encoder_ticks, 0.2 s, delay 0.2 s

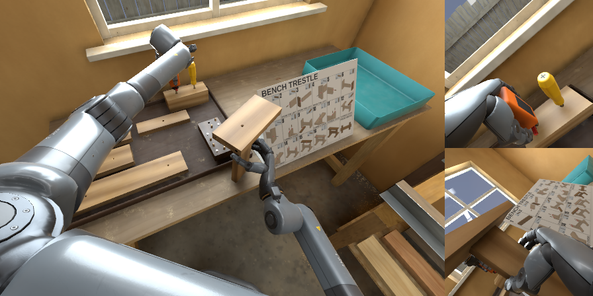R joints -6 19 -33 101 -144 -6 -113, 488 65 1005, 38 93 2, 93 -38 1, 63, tips 17 7 124, 27 87 125, 6 87 125, -16 88 121. L joints 55 37 -36 44 26 -63 56, 768 428 1002, 1 2 -100, -77 -64 -2, 50, tips 17 -9 124, 26 -75 125, 6 -75 125, -15 -71 121. Torso joints 753. Base. Camera 119 21 1499, 57 17 -80, 29 -96 0
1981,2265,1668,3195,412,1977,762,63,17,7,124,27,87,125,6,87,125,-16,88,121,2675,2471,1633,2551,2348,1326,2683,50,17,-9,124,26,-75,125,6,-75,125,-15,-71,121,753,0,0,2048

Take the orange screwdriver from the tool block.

1982,2266,1668,3189,413,1981,763,48,21,55,111,27,59,121,5,70,122,-19,81,121,2680,2467,1631,2540,2350,1329,2680,21,20,-57,109,23,-43,115,6,-56,119,-14,-68,121,752,0,0,2048
